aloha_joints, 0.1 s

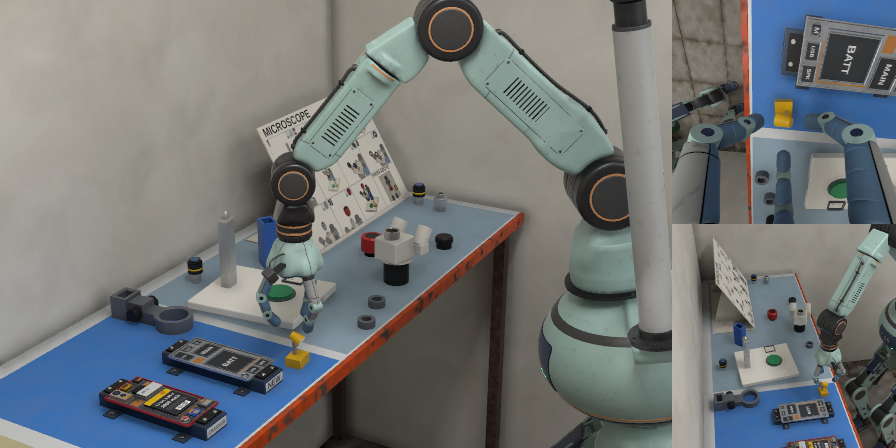R joints -11 29 102 -3 38 57, 469 93 850, 1 0 -100, 71 -70 0, 52, tips 0 -34 146, 29 17 146, -30 16 146. Torso joints 236. Base. Camera 105 1735 1683, 16 -92 -37, -99 -17 -1
[-0.185, 0.514, 1.789, -0.045, 0.669, 0.997, 0.36, 0.000, -0.034, 0.146, 0.029, 0.017, 0.146, -0.030, 0.016, 0.146, 0.236, 0.000, 0.000, 0.000]

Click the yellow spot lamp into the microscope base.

[-0.186, 0.552, 1.791, -0.048, 0.629, 0.992, 0.37, 0.000, -0.034, 0.147, 0.029, 0.017, 0.146, -0.030, 0.017, 0.146, 0.236, 0.000, 0.000, 0.000]
